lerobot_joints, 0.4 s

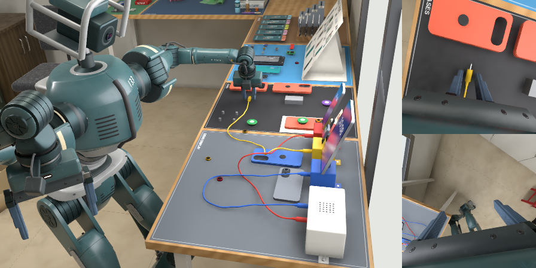R joints 149 70 -119 95 -69 115 -125, 375 -420 314, 0 -1 -100, -50 -86 1, 110. L joints 112 124 -110 102 -120 90 -90, 161 679 20, -10 29 -95, 94 35 1, 28. Torso joints 330. Base. Camera 936 -747 818, -50 69 -51, 83 55 -7
{"right_j1.pos": 149.1, "right_j2.pos": 69.5, "right_j3.pos": -119.2, "right_j4.pos": 94.5, "right_j5.pos": -69.0, "right_j6.pos": 115.3, "right_j7.pos": -125.4, "right_grip.pos": 100, "left_j1.pos": 111.6, "left_j2.pos": 123.9, "left_j3.pos": -110.3, "left_j4.pos": 101.9, "left_j5.pos": -120.1, "left_j6.pos": 90.1, "left_j7.pos": -89.8, "left_grip.pos": 25, "t1.pos": 329.5, "forward.pos": 0.0, "left.pos": 0.0, "turn_left.pos": 0.0}

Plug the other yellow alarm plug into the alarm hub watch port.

{"right_j1.pos": 149.2, "right_j2.pos": 69.4, "right_j3.pos": -119.2, "right_j4.pos": 94.4, "right_j5.pos": -68.9, "right_j6.pos": 115.4, "right_j7.pos": -125.3, "right_grip.pos": 100, "left_j1.pos": 111.5, "left_j2.pos": 123.9, "left_j3.pos": -111.4, "left_j4.pos": 101.6, "left_j5.pos": -120.2, "left_j6.pos": 88.9, "left_j7.pos": -89.5, "left_grip.pos": 25, "t1.pos": 329.1, "forward.pos": 0.0, "left.pos": 0.0, "turn_left.pos": 0.0}
